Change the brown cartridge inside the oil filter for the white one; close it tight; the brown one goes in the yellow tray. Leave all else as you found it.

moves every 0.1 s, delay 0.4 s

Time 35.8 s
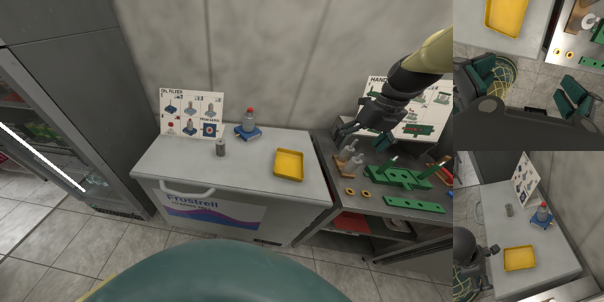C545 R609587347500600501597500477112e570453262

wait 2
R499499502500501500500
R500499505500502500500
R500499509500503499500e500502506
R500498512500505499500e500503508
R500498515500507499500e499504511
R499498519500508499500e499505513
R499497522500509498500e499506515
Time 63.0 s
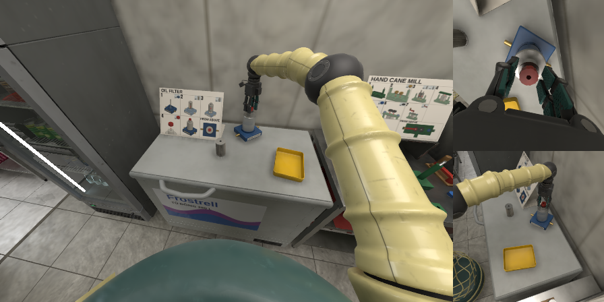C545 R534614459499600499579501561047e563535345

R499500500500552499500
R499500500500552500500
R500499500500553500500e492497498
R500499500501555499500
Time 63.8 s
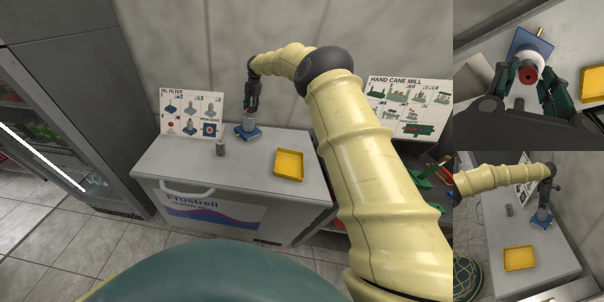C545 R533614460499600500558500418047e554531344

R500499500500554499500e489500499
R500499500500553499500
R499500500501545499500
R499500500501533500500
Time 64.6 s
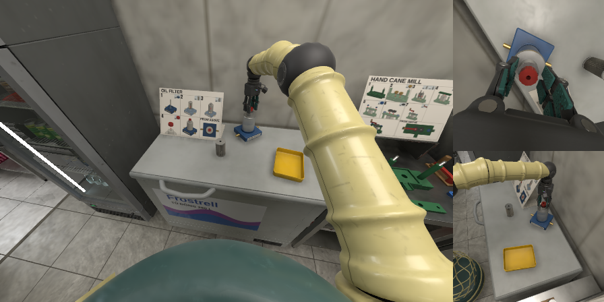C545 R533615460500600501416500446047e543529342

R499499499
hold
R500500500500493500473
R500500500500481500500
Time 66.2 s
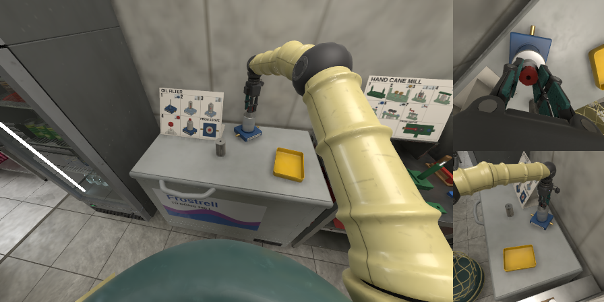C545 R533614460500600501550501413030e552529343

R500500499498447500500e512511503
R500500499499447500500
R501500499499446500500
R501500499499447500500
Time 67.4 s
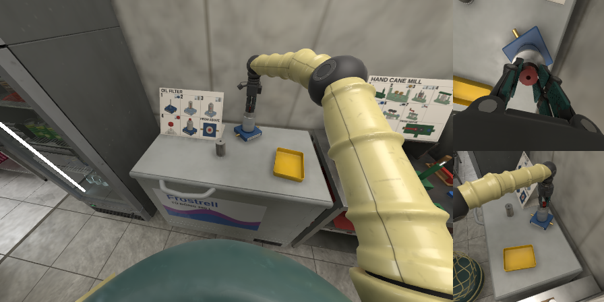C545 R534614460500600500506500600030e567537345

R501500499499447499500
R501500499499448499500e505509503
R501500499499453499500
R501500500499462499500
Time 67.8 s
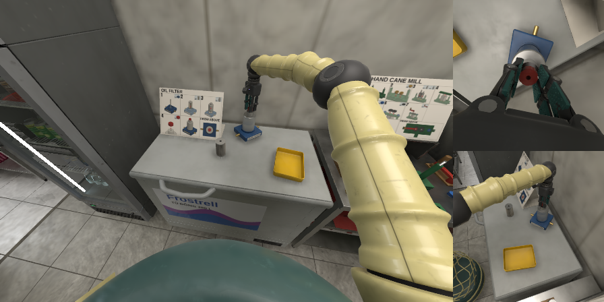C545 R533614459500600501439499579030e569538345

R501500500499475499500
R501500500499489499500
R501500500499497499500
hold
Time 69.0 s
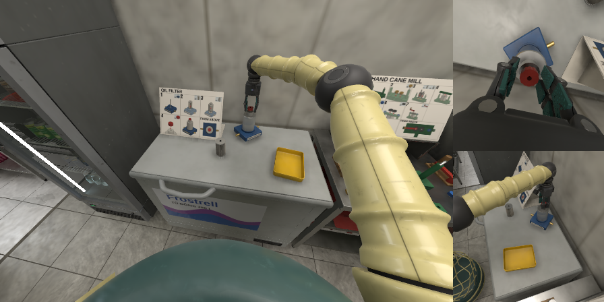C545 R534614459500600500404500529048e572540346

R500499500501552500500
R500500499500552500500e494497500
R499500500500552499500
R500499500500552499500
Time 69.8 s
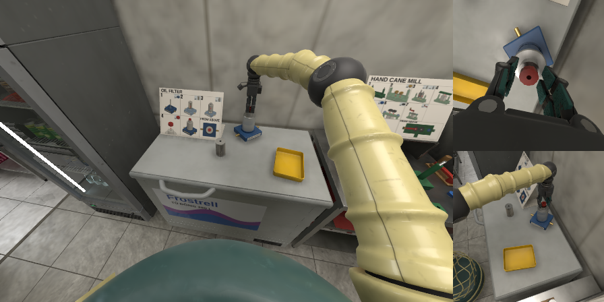C545 R533614459500600499530500595047e565537345

R499500500501552500500
R500499500501552500500
R500499499500552499500
R499500500500551499500e492497499
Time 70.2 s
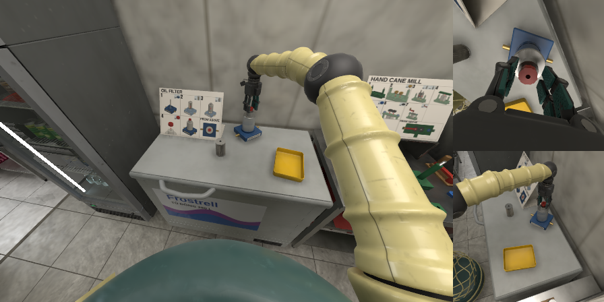C545 R533614460500600499590501544047e562535345

R499500500500552500500
R500499500500554500500
R500499500501554499500
R499499500501554499500
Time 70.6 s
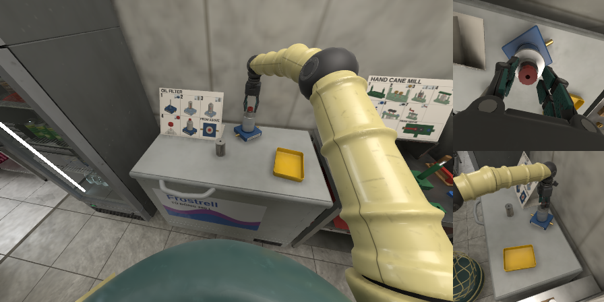C545 R533614459500600500591500458047e557532344

R500499499500555500500
R500500499500555500500
R501500500500554499500
R499500500500554499500e489501499
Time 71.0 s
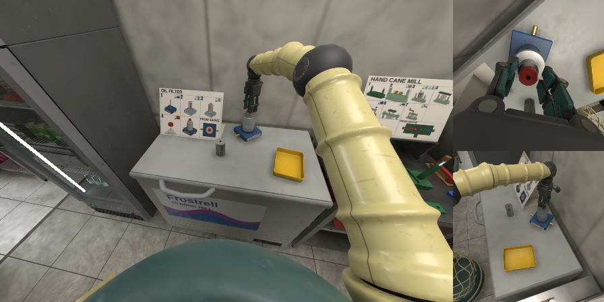C545 R533614460500600501540501408047e553530343

R499499500501553500500
R501499500501544500500
R500499500500534499500
R500500500500519499500
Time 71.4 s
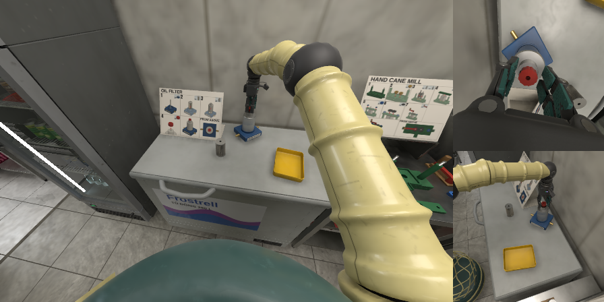C545 R533614459500600500449500414047e546529343

R499500500500506500500
hold
hold
R500500500500487500473
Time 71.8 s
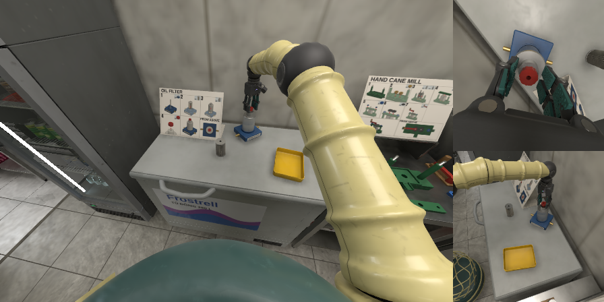C545 R533614460501600500414501449047e543529342

R500500500500473500500
R500500500500460500500
R500500500500451501500
R500500500499448501500
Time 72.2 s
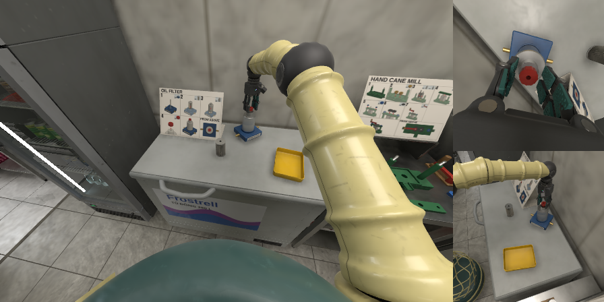C545 R533614460500600500414500448047e542529342

R500500499499447500500e515502501
R500500499499447501500
R500500499499447501500
R500500499499447501500
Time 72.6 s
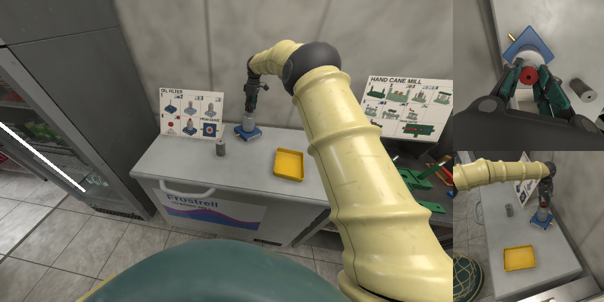C545 R533614460500600501462501407031e546529343

R500500499499447501500
R500500499499446500500
R500500499498446500500
R500500499498447500500e513510503
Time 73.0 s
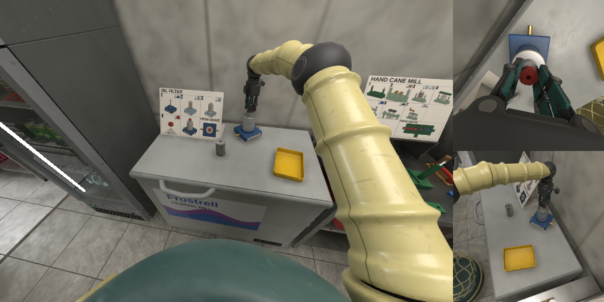C545 R533614460500600501541501409031e552529343

R500500499498447500500
R501500499499447500500
R500500499499447500500
R500500499499446500500
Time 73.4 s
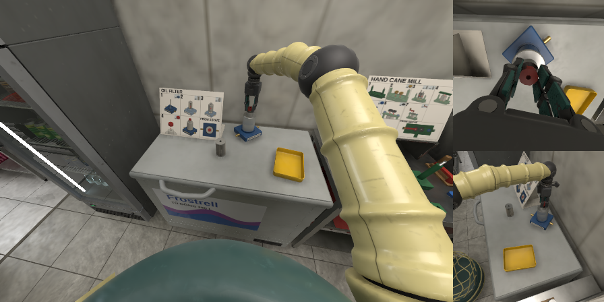C545 R533614460499600501595501468031e557531344

R501500499499447500500
R500500499499447500500
R500500499499447500500
R501500499500447500500e510506502
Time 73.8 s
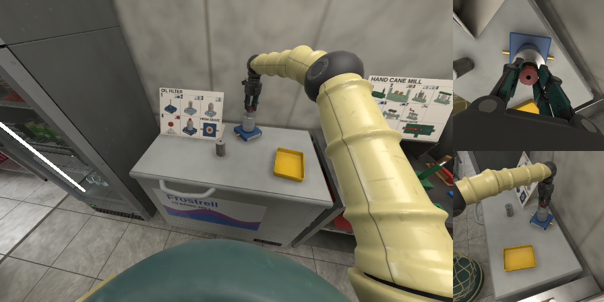C545 R533614460499600500588500547030e562533344

R501500499500447500500
R501500499499446500500
R501500499499446500500
R501500499499447500500
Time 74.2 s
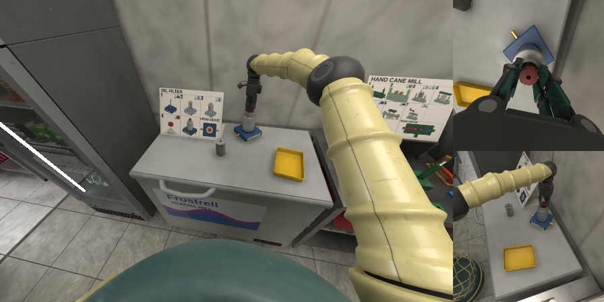C545 R533614460500600499526501596030e564536345

R501500499500448500500e509506502
R501500499500448501500
R501500499499449501500
R501500500499457500500
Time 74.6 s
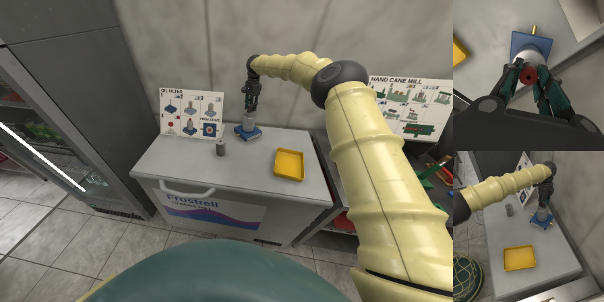C545 R534614459501600500447501585030e568538345

R501500500500468499500
R501500499500482500500
hold
hold
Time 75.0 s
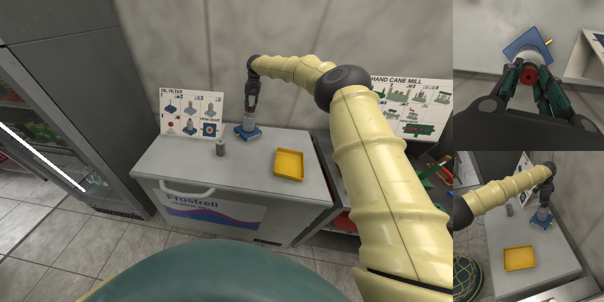C545 R533614459500600500403500524030e571541346

R500500499500500499500
R501498499
R501496500
R501495500
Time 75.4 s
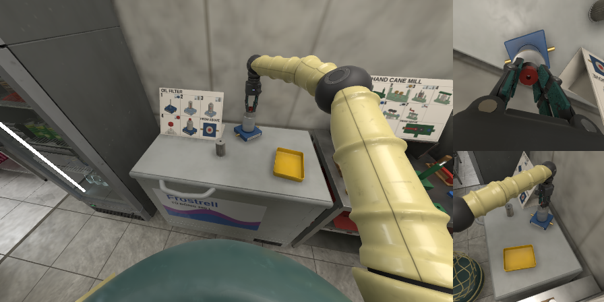C545 R534614459500600500400500501030e572541346

R501495499
R501496499
hold
hold
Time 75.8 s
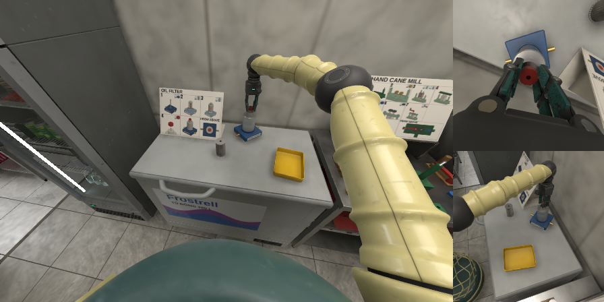C545 R534612459500600500400500501030e572541346

R501490500
R502482499
R507475497500502500500e506491497
R515476495500506500500
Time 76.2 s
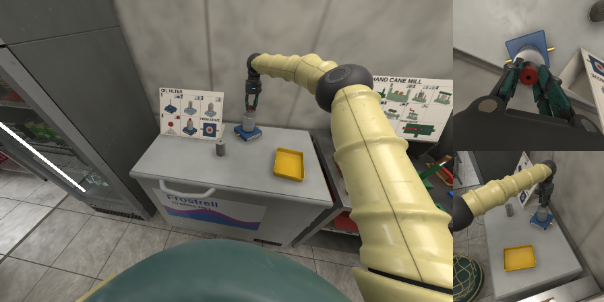C545 R534612459500600501400500501030e572540346

R530487492500517500500
R543501488500529500500
R550513486500537500500
R550523485500542500500
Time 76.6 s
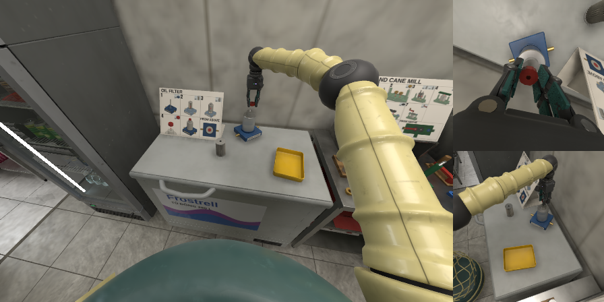C545 R536604459501600501400501503030e573538345

R546532486500545500500
R542538488500545500500e527504492
R537543490500544500500e522509496
R532548491500545500500e515511499
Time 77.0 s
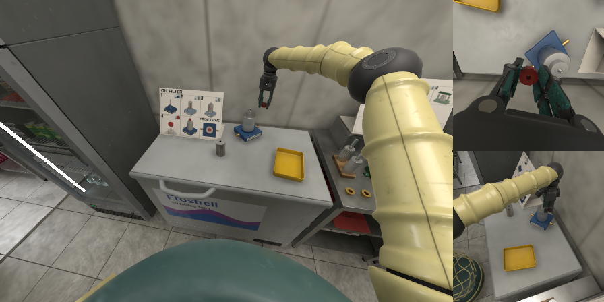C545 R555606454501600500412501548030e586531340

R525551492500545499500e508513502
R519553494500543499500
R512552496500537499500
R507548498501528499500
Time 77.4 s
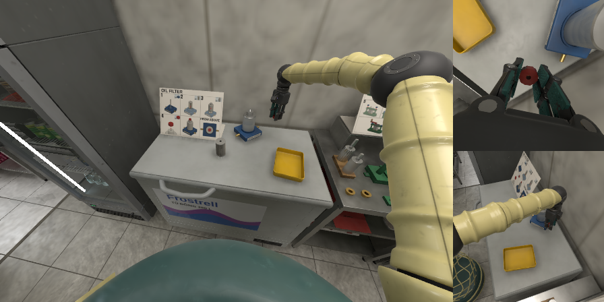C545 R573624449500600500463500593030e597532337

R503537499501516499500
R500525499500506500500
R499516499
R500511500
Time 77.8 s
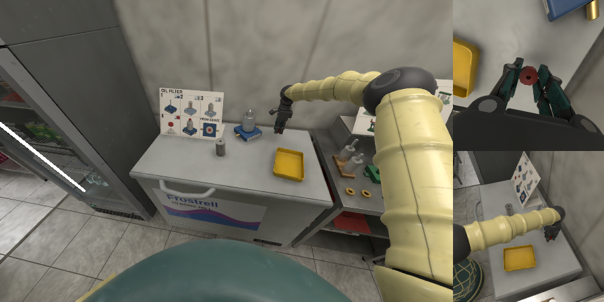C545 R581650447500600499526501596030e598542339

hold
R500501500
hold
hold
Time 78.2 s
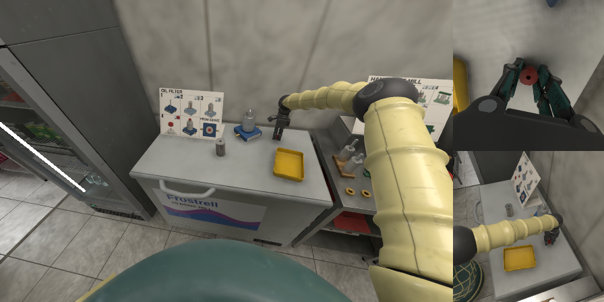C545 R581658447500600499531501595030e598546341

R500500500500500500520
hold
hold
hold
hold
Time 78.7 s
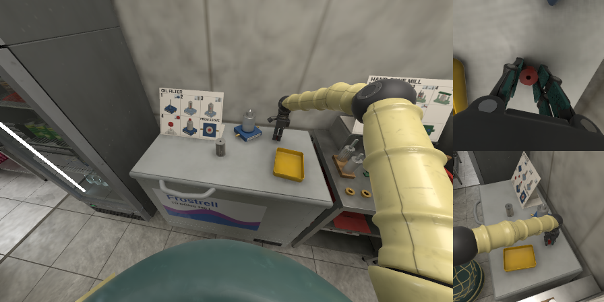C545 R581659447500600499531501595030e598547341

hold
R499491500500500500511
R499482500
R499470499
R498461500e503479492
R494452502
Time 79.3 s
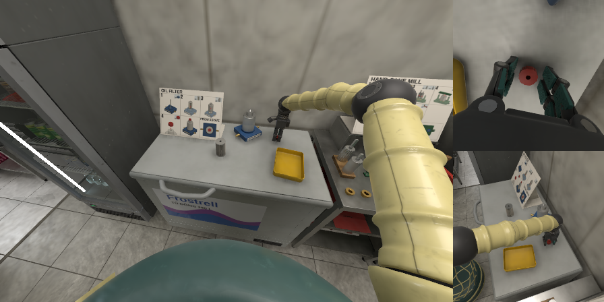C545 R581659447500600499531501595051e598547341

R487447504500500500500
R479445506
R473448507
R467452509
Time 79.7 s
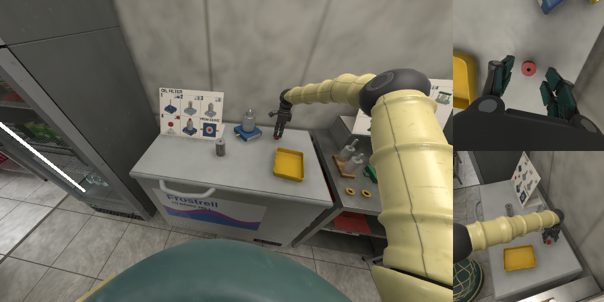C545 R580644447500600499531501595062e598537338

R463456511
R459460512e471495506
R455464513e468500508
R452472514e463505510
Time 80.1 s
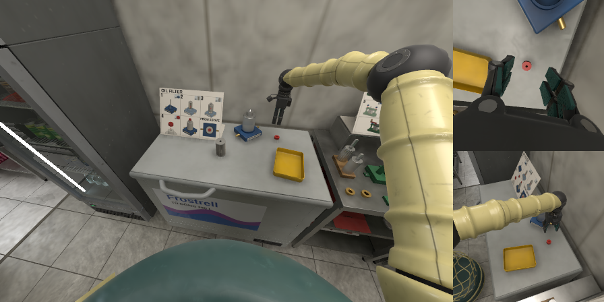C545 R573624449500600500531500595062e593528337

R450481515e460511512
R455496513e465517512
R465510510
R481518506
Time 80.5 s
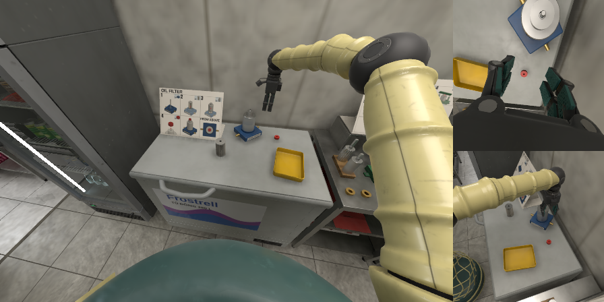C545 R555605454500600499531501595062e580525339

R493517503
R499510500
R499503499
hold
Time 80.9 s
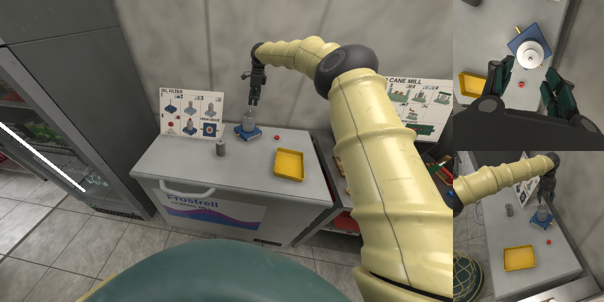C545 R534603459500600499531501595062e563533344

hold
hold
hold
R500509500
